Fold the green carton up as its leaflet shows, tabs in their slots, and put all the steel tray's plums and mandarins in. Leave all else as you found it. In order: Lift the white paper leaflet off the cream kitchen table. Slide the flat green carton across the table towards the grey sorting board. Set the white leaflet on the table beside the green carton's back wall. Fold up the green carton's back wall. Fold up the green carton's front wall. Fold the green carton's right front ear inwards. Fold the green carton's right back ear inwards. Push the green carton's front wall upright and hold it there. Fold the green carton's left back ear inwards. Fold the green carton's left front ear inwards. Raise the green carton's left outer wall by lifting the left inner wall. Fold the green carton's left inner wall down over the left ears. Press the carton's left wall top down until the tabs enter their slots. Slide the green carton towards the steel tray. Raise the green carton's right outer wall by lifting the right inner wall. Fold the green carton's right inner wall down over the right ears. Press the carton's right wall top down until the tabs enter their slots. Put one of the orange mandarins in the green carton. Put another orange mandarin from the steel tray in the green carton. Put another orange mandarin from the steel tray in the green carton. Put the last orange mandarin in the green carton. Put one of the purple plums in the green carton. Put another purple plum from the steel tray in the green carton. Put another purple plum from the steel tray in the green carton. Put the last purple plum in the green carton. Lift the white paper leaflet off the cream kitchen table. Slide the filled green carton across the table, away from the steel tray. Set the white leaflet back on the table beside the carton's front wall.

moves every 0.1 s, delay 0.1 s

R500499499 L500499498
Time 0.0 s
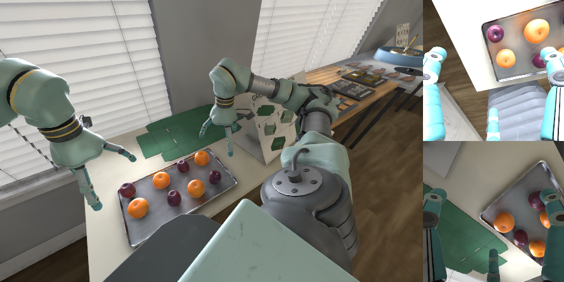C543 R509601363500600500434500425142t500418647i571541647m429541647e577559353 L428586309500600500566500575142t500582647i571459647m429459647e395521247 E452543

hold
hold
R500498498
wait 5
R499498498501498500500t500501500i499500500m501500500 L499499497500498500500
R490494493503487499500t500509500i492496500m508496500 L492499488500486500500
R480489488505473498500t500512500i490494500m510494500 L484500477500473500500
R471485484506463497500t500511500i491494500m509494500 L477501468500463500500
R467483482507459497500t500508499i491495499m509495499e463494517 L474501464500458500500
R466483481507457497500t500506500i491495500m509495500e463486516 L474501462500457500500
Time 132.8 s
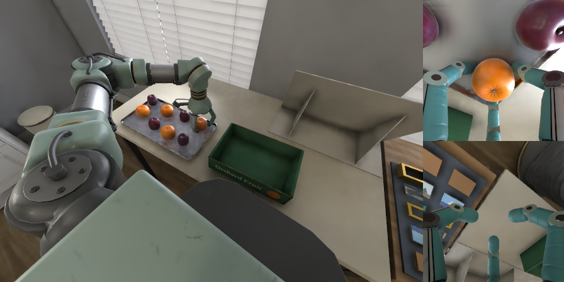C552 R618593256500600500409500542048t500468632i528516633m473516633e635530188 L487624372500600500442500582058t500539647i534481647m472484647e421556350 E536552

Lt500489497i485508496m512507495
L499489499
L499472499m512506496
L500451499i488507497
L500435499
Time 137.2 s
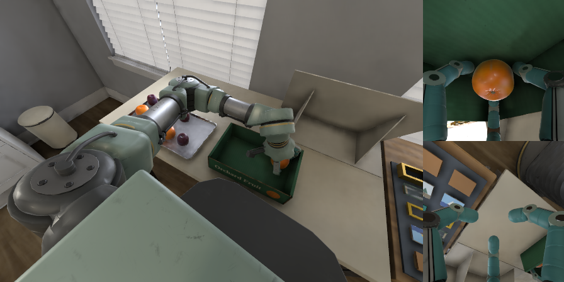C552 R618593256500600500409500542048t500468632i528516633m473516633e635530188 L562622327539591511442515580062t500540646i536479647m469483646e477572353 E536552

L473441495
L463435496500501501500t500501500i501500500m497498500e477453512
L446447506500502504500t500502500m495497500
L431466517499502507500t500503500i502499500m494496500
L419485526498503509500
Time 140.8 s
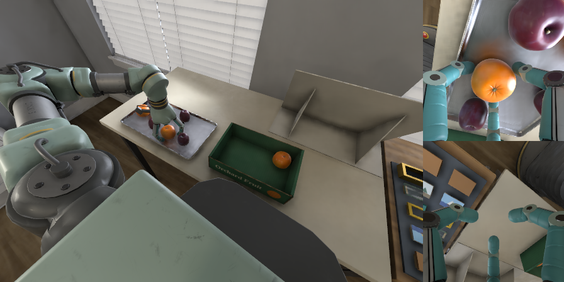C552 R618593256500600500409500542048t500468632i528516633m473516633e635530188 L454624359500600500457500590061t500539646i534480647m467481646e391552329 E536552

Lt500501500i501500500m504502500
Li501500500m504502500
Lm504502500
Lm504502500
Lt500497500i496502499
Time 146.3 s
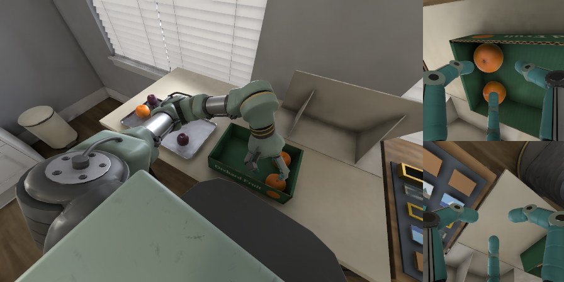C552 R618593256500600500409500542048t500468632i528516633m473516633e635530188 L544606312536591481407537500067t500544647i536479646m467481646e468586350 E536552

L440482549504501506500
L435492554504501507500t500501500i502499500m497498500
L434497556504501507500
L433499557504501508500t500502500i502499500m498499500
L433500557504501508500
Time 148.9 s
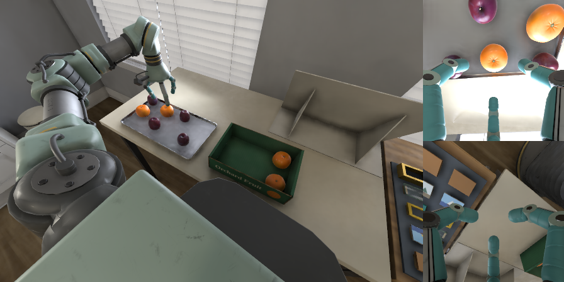C552 R618593256500600500409500542048t500468632i528516633m473516633e635530188 L446606394500600500400500509083t500549646i543475646m457475646e403555339 E536552

L499543498t500496500i495503500m505503500
L500535498t500497500i497502500m503502500
L500522499t500495500i496503500m504503500
L500511499t500495500i496503500m504502500
Lt500495500m504502500
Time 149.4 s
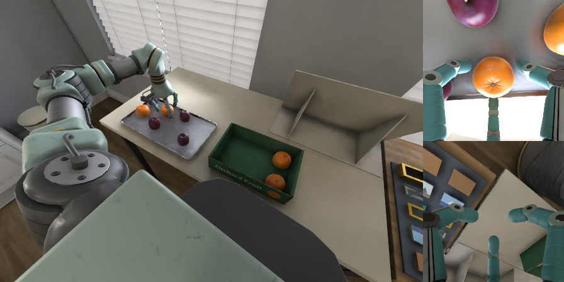C552 R618593256500600500409500542048t500468632i528516633m473516633e635530188 L446623394500600500400500508075t500546646i539477646m461477646e402560338 E536552

Lt500495500i496502500m504502500
Lt500495500i496502500m504502500
Lt500495500i496502500m504502500
Lt500495500i496502500m504502500
Lt500495500i496502500m504502500
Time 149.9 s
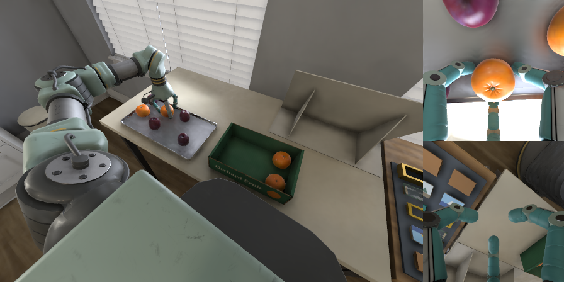C552 R618593256500600500409500542048t500468632i528516633m473516633e635530188 L446624394500600500400500508061t500538647i534481646m467481646e402560338 E536552

Lt500501500i501500500m504502500
Li501500500m504502500
Lm504502500
Lm504502500
Lm503502500
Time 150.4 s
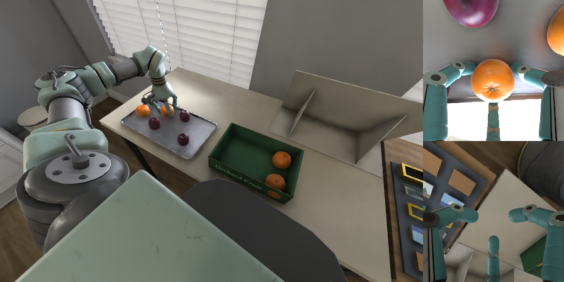C552 R618593256500600500409500542048t500468632i528516633m473516633e635530188 L446624394500600500400500508057t500538647i534480647m472483646e402560338 E536552

Lm499500500
Lt500495499i494503499m504503499
Lt500491498i489506497m509505497
Lt500489497i486508496m512507495
L500496499
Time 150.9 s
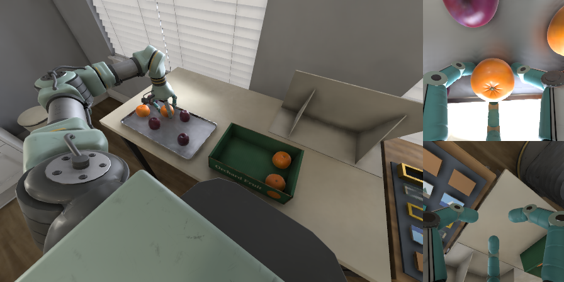C552 R618593256500600500409500542048t500468632i528516633m473516633e635530188 L446624394500600500400500509054t500537646i533481646m473485646e402560338 E536552

L500480499t500491498m511506496
L500461499
L500442499
L500433498i489507497
L500447498
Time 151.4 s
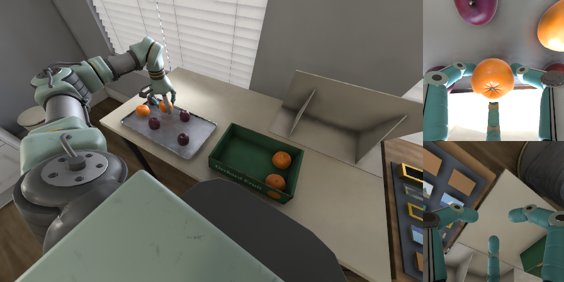C552 R618593256500600500409500542048t500468632i528516633m473516633e635530188 L446612394500600500400500509052t500536646i532481646m474486646e402556338 E536552

L500468498
hold
hold
hold
hold
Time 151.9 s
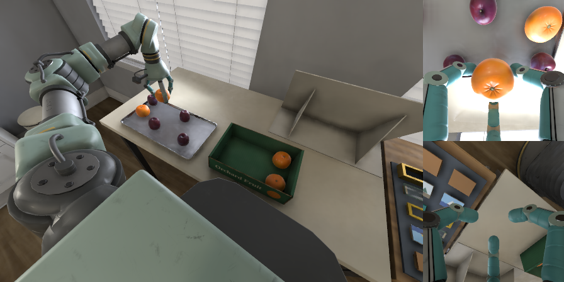C552 R618593256500600500409500542048t500468632i528516633m473516633e635530188 L446602394500600500400500508052t500536646i532482646m474486646e403554339 E536552

L521497482499499503500
L541496465499499506500
L559495450498499509500
L564495445498499510500
L566495443497499510500e542497525
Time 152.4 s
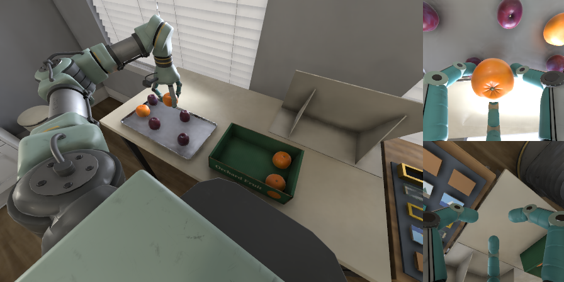C552 R618593256500600500409500542048t500468632i528516633m473516633e635530188 L461601382492600498401492507052t500536646i532482646m474486646e409555343 E536552

L566495443497499509500e549488527
L566495443497499509500e555483527
Re500500503 L565495443497499509500e563482526
L564494444498499510500e571484523
L564495444498499510500e578486520
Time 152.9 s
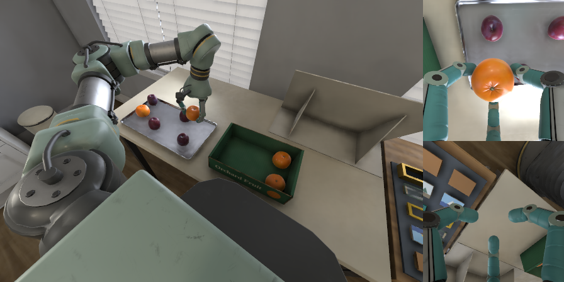C552 R618593256500600500409500542048t500468632i528516633m473516633e635530188 L488600359479598494402480507052t500536646i532482646m474485646e430549354 E536552

L564495444498499510500e585490515
L565495443497499509500
L565495443497499509500
L562498444497499509500
L550511450498499508500
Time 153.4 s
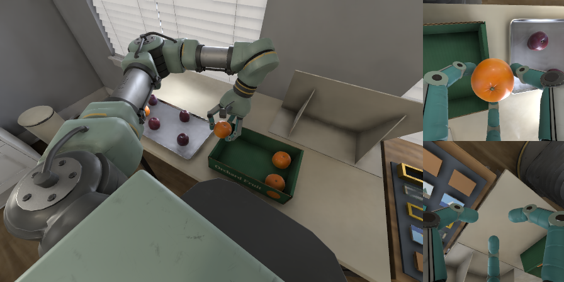C552 R618593256500600500409500542048t500468632i528516633m473516633e635530188 L514598337466594491406467506052t500536646i532482646m474485646e465547358 E536552

L534527457498499506500
L511545470
L492554481
L482554489
L481546493t500494499i491505498m508504498
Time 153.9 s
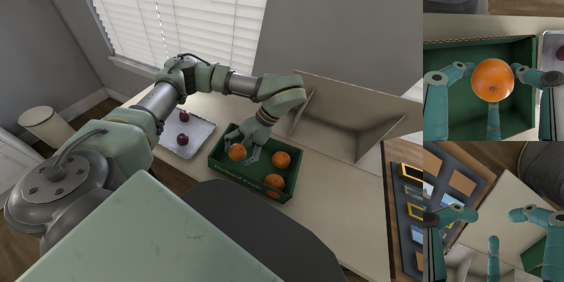C552 R617593256500600500409500542048t500468632i528516633m473516633e634530188 L520612326461591489408461506052t500536646i532482646m474485646e477558356 E536552

L487530496t500498499i497502499m503501499
L493515498500500500500t500501500i501500500m499500500
Lt500502500i502499500m498499500
Lt500503500i503499500m497498500
Lt500504500i503498500m497498500
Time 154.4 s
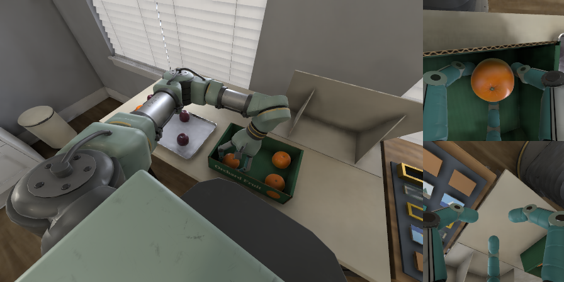C552 R618593256500600500409500542048t500468632i528516633m473516633e635530188 L516623324461591489408461506057t500538646i534480646m472484646e473567355 E536552

hold
Li501500500
L500496500i499501500
L506481502i499501500
L513463504
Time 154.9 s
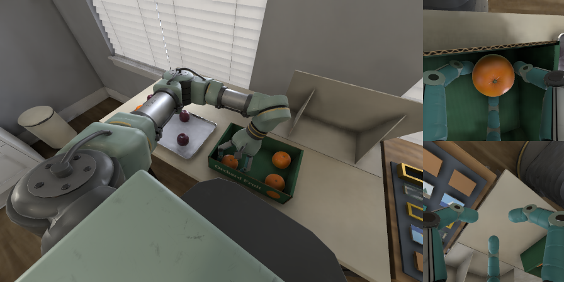C552 R618593256500600500409500542048t500468632i528516633m473516633e635530188 L517621325461591489408461506062t500541646i535480646m470483646e474566355 E536552

L519444507
L517436511500501499500i501499500m495497500
L494446521500502497500m494497500
L465464532501503495500t500502500i502499500m494496500
L440482541501503493500
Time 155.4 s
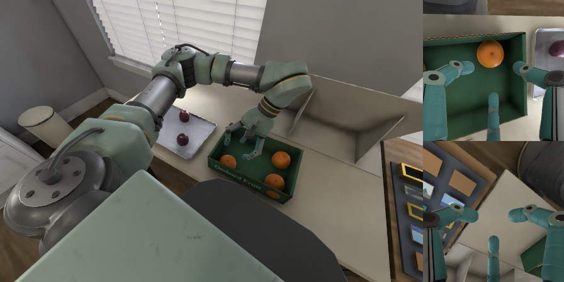C552 R617593256500600500409499542048t500468632i528516633m473516633e634530188 L518601331463592490407464507066t500542646i536479646m465480646e472550357 E536552

L428493544501504492500t500502500i502499500m497498500
L424497545501504492500
L424499544501504492500t500502500i502499500m498499500
L425499544502504492500
L424500544502504492500t500502500i502499500m498499500
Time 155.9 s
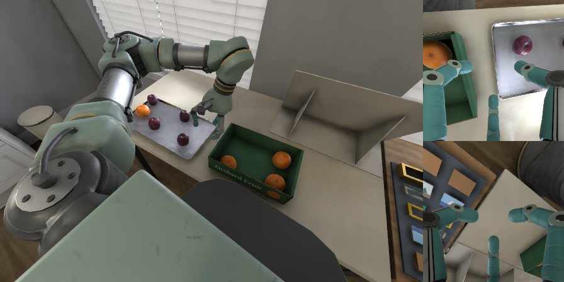C552 R618593256500600500409500542048t500468632i528516633m473516633e635530188 L493600347472596492404473512072t500544646i538478646m462478646e443546357 E536552

L424500545502504492500
L424500545502504492500t500502500i502499500m498499500
L424500545502505493500
L424500545502505493500t500502500i502499500m498499500
L424500544502505493500
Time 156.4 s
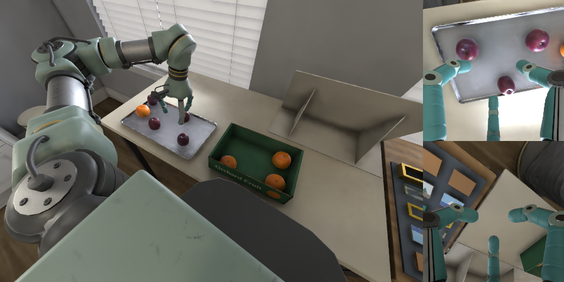C552 R618593256500600500409500542048t500468632i528516633m473516633e635530188 L460600367484599496403485517077t500547646i540477646m460477646e405546341 E536552

L424500544502504492500t500502500i502499500m498499500
L424500544502504492500
L424500544502504492500t500502500i502499500m498499500
L425500544502505492500
L429499542502504493500
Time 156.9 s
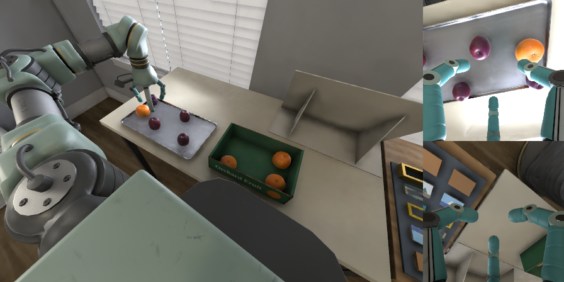C552 R618593256500600500409500542048t500468632i528516633m473516633e635530188 L430601385496600498403496523081t500549646i542476646m458476646e392548329 E536552

L448499530502503495500
L471499516
hold
hold
L500498499
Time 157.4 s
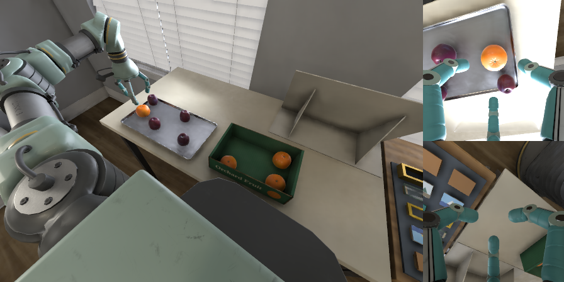C552 R618593256500600500409500542048t500468632i528516633m473516633e635530188 L417601393500600500403500525082t500549646i542476646m457475646e390548328 E536552

hold
L500509499500502500500
L500527500500507500500
L500542500500508500500
L500549500500507500500
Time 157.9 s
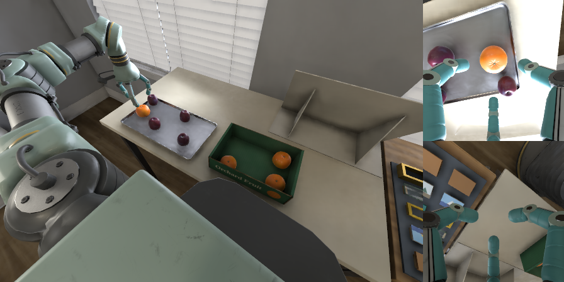C552 R618593256500600500409500542048t500468632i528516633m473516633e635530188 L417608393500600500405500530082t500549646i542476646m457475646e390549328 E536552

L500546499t500497500i497502500m503502500
L500540499t500494500i492505500m508505500
L500529498501501500500t500495500i495502500m504503500
L501517499t500495500i496502500m504502500
Lt500495500i496502500m504502500
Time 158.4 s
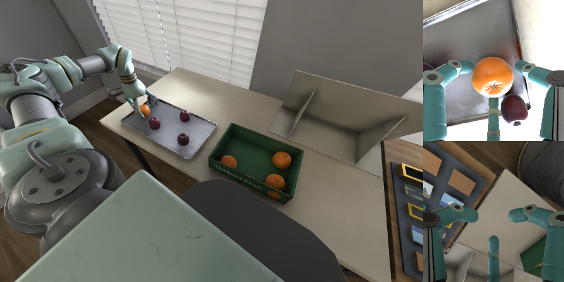C552 R618593256500600500409500542048t500468632i528516633m473516633e635530188 L417623393500600500406500534071t500544646i537478646m462479646e391551329 E536552

hold
Lt500495500i496502500m504502500
Lt500496500i496502500m504502500
Lt500496500i496502500m504502500
Lt500499500i496502500m504502500
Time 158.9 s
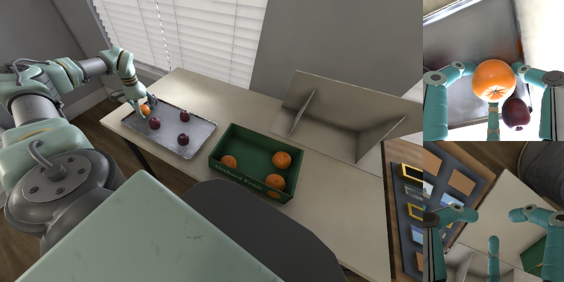C552 R618593256500600500409500542048t500468632i528516633m473516633e635530188 L417624393500600500406500534059t500538646i532481646m468482646e391551329 E536552

Lt500501500i501500500m504502500
Lm504502500
Lt500499500i500501500m500500501
Lt500495499i494504499m504503499
Lt500491498i488507497m509505497
Lt500489497i486508496m512507495
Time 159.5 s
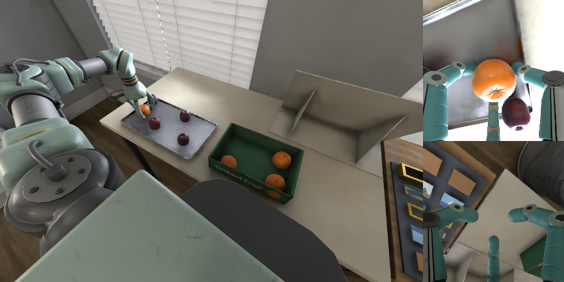C552 R618593256500600500409500542048t500468632i528516633m473516633e635530188 L417624393500600500406500534056t500537646i532481646m471483647e391551329 E536552

L500488498
L500471498m511506496
L500450499
L499434499
L500438499t500491498
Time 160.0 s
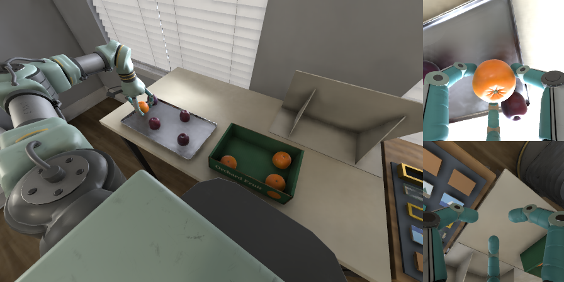C552 R618593256500600500409500542048t500468632i528516633m473516633e635530188 L417615393500600500406500534053t500536646i531482646m472484646e390550328 E536552

L500458498
L501479498
hold
hold
L500498499
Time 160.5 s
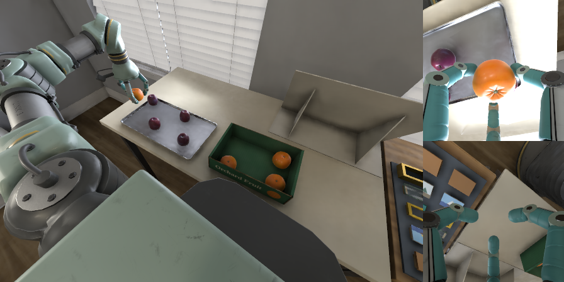C552 R618593256500600500409500542048t500468632i528516633m473516633e635530188 L417602393500600500406500534053t500536646i531482646m472484646e390548328 E536552

L504498497500501500500
L524497486502506502500
L549496473504512504500
L568495462506517506500
L576495457506520506500
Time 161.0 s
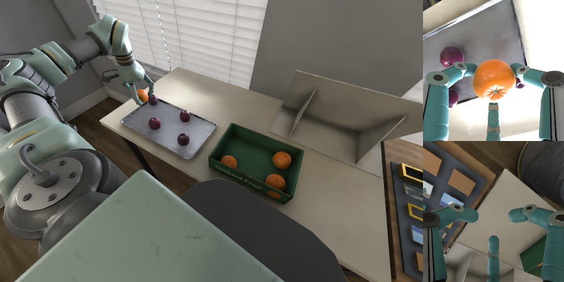C552 R618593256500600500409500542048t500468632i528516633m473516633e635530188 L429601387497600504410495543053t500536646i531482646m472484646e391548328 E536552

Re500500503 L579495455506520506500e518495518
L578496455506520506500
L578495456506520506500
L578496456506521506500
L578496456506521506500
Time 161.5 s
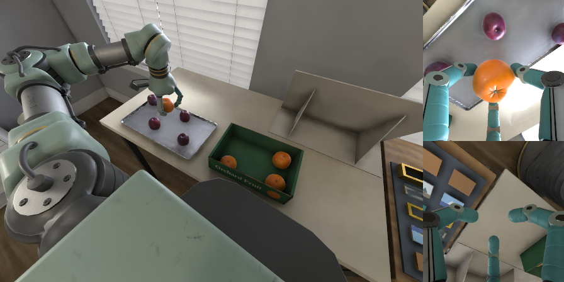C552 R618593256500600500409500542048t500468632i528516633m473516633e635530188 L460600371490598514426483565053t500536646i531482646m472484646e401547338 E536552

L578496455506521506500
L578495455506520506500e577489541
L578496455506520505500e586487537
L578495456506520505500
L578496456506521506500
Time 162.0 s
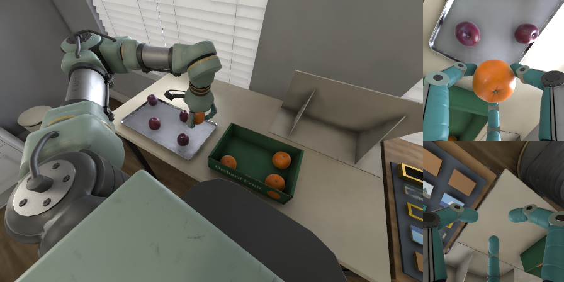C552 R618593256500600500409500542048t500468632i528516633m473516633e635530188 L489599356487596525447472580053t500536646i531482646m472484646e423543351 E536552

L577496456506521506500
L576498457506520506500
L568509465506518505500
L556524476505516504500e577505492
L534542493503511503500e543517496
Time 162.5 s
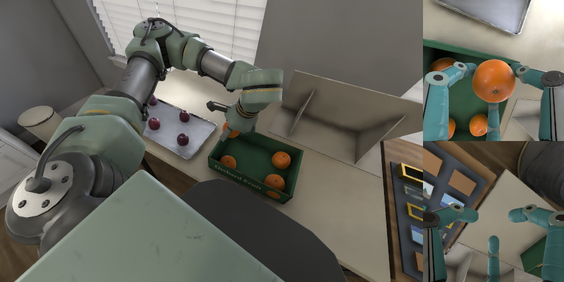C552 R618593256500600500409500542048t500468632i528516633m473516633e634530188 L521601340488592538475460588053t500536646i531482646m472484646e470539357 E536552

L514554508i488508496m510505497e515529500
L500556517e497532503
L494549518t500493498i491506497m508504498e493525501
L495532512t500498499i497502499m503502499e494514502
L497516506t500501500i500499500m499500500e497507501
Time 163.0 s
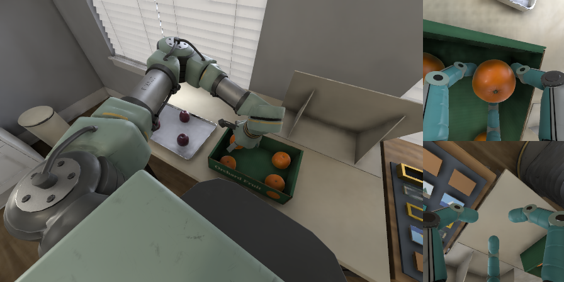C552 R618593256500600500409500542048t500468632i528516633m473516633e635530188 L525620344488591539481459589053t500536646i531482646m472484646e474547357 E536552

Lt500502500i502499500m498499500e498503500
Lt500503500i503498500m497499500
Lt500504500m497498500
Li502499500
hold
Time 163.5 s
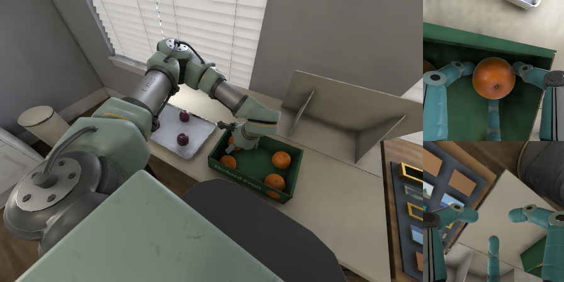C552 R618593256500600500409500542048t500468632i528516633m473516633e635530188 L524622346488591539481459589062t500541646i534480646m468482646e473549357 E536552

L499496499
L501481492
L503462485
L503444478
L498436476498500499500i501500500m497498500
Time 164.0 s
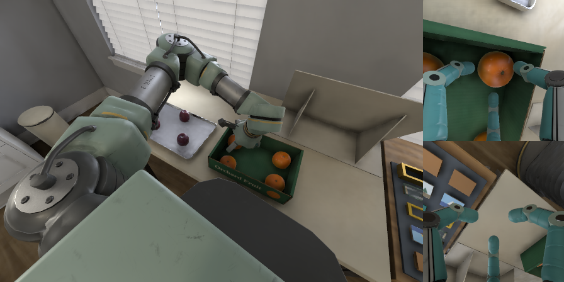C552 R618593256500600500409500542048t500468632i528516633m473516633e635530188 L525613342489591539480459589064t500542646i535479646m467481646e475543356 E536552

L474447486494501498500
L448465499489501497500i502499500m496498500
L426483512485501496500
L417494518482502496500t500501500
L414499520482502496500
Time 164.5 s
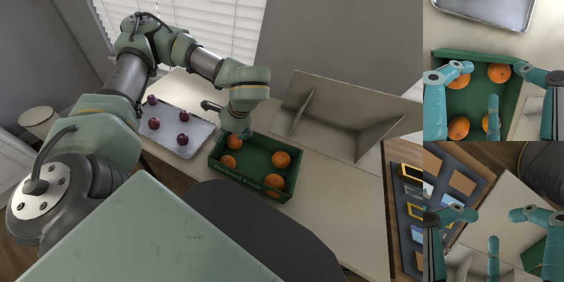C552 R617593256500600500409500542048t500468632i528516633m473516633e635530188 L507600341493596526480473594068t500542646i536479646m464479646e448537357 E536552

L414500520482502496500i501499500
L414500520482502496500
L418500519483501496500
L440501513488501496500i501500500
L466500507
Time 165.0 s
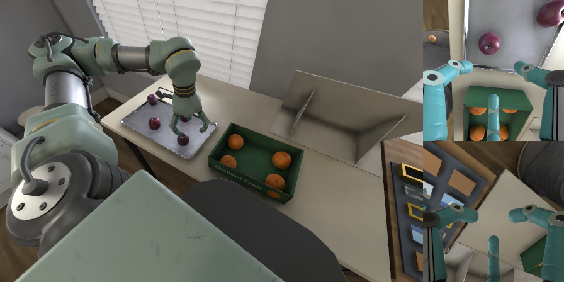C552 R618593256500600500409500542048t500468632i528516633m473516633e635530188 L477600348499600504482496598069t500543646i537478646m463479646e411543345 E536552

hold
hold
L500499500500500501500
hold
hold
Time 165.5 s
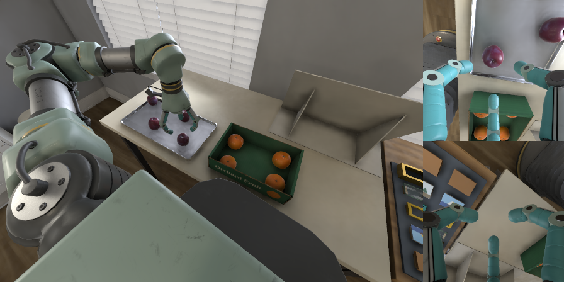C552 R618593256500600500409500542048t500468632i528516633m473516633e635530188 L471601349500600500482500598069t500543646i538478646m463479646e402545339 E536552

L498517499
L498535499
L498548499
L498549499e502513503
L499543499t500497500i495503500m505503500e503510503
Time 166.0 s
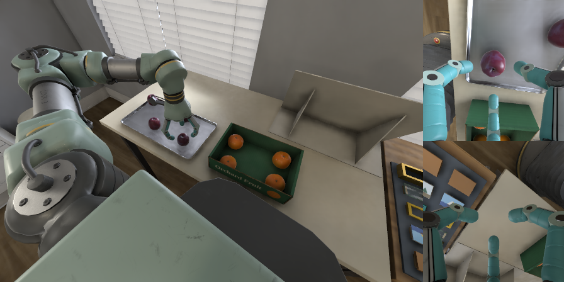C552 R618593256500600500409500542048t500468632i528516633m473516633e635530188 L471613349500600500482500598069t500543646i538478646m463479646e402548339 E536552

L499536499i497501500m502501500e504508503
L499523499t500496500i496502500m504502500
L499512499t500496500i496502500m504502500
Lt500496500
Lt500496500i496502500m504502500
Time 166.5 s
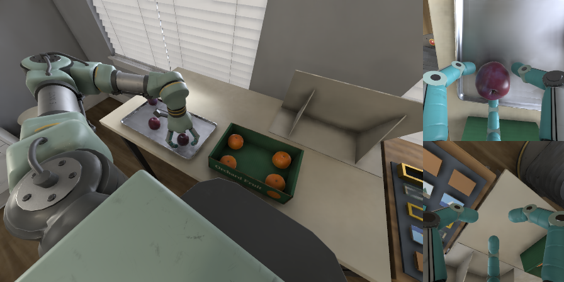C552 R618593256500600500409500542048t500468632i528516633m473516633e635530188 L471623349500600500482500598058t500537646i532481646m469482646e402550339 E536552

Lt500496500i496502500m504502500
Lt500496500i496502500m504502500
Lt500496500i496503500m503502500
Lt500496500i496503500m503502500
Lt500496500i496503500m503502500
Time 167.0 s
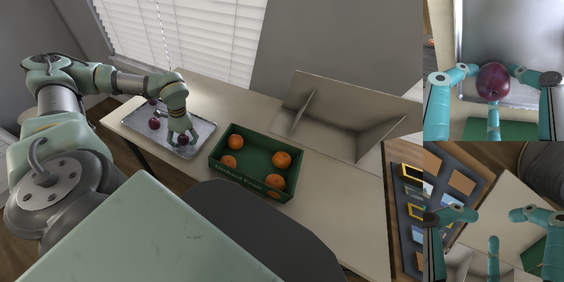C552 R618593256500600500409500542048t500468632i528516633m473516633e635530188 L471623349500600500482500598048t500532646i528484647m473484646e402550339 E536552

Lt500501500i501500500m503502500
Lt500502500m503502500
Lm503502500
Lm503502501
Lm503502500
